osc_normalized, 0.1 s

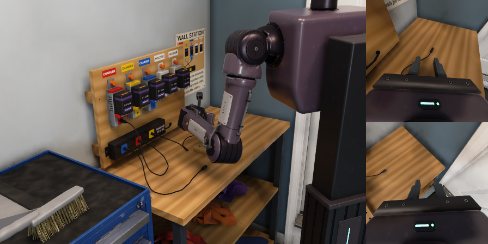R 489 -198 220, 64 -1 -76, 0 -100 1, 34. L 536 185 115, 73 -48 -48, -57 -82 -3, 34. Base. Camera -868 721 719, 89 -27 -37, -30 -95 -3

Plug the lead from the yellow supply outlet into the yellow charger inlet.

[0.000, 0.000, 0.000, 0.000, 0.000, 0.000, 0.38, 0.089, -0.073, -0.038, 0.014, 0.017, -0.099, 0.38, 0.000, 0.000, 0.000]
